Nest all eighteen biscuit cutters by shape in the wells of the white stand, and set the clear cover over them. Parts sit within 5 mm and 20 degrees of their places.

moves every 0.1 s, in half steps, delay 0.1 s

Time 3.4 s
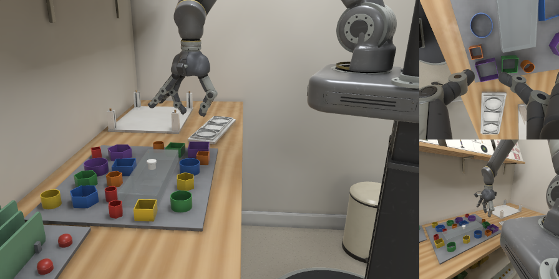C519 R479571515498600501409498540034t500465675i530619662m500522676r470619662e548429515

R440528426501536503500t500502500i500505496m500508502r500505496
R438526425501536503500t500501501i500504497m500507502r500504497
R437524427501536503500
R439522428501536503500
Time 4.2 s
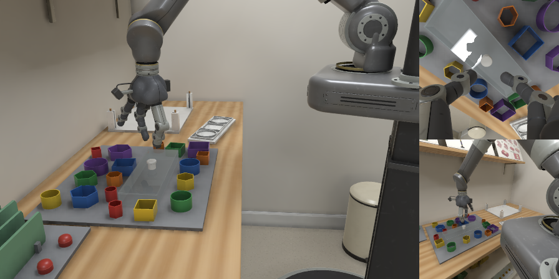C519 R452582482498600504445496583040t500467676i530625657m500530678r470625657e524445495

R437516424501536503500
R437514424501536503500
R442512427501534503500
R448510436501530503500
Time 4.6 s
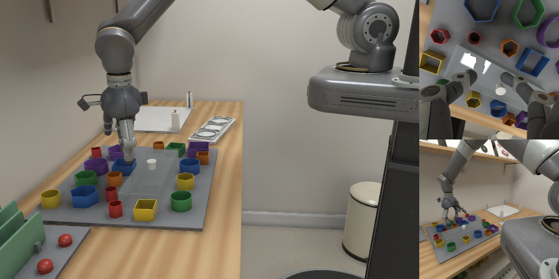C519 R438585466499600505470495595040t500467676i530625657m500530678r470625657e515455483

R460508451501522503500
R471504467499516502500
R483502482499508502500
hold
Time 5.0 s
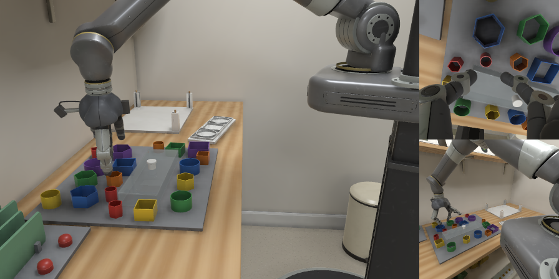C519 R431586458500600505483495598040t500467676i530625657m500530678r470625657e511462476

R501500498
R500498500500500500500
hold
hold
